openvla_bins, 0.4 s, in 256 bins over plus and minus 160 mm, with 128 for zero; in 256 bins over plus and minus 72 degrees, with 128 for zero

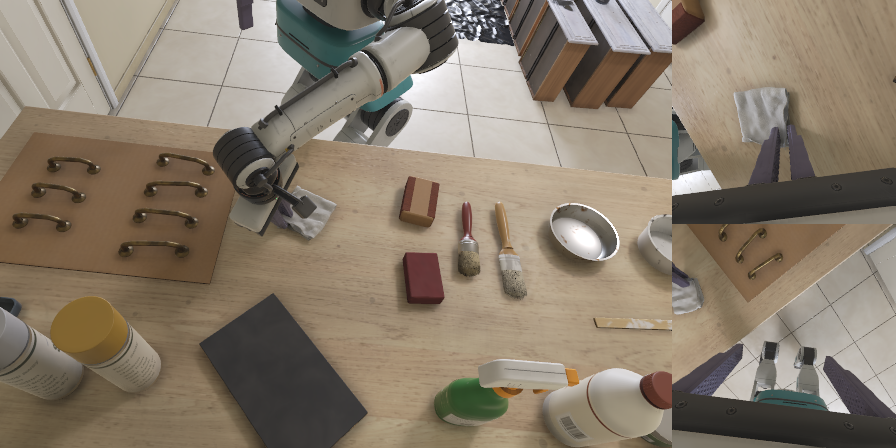R -203 -402 749, -8 55 83, -65 -66 37, 128. L -99 -13 772, 7 27 96, -43 88 -22, 13. Camera 666, 8 -55 -83

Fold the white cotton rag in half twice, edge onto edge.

128 128 128 128 128 128 255 128 128 128 128 128 128 39
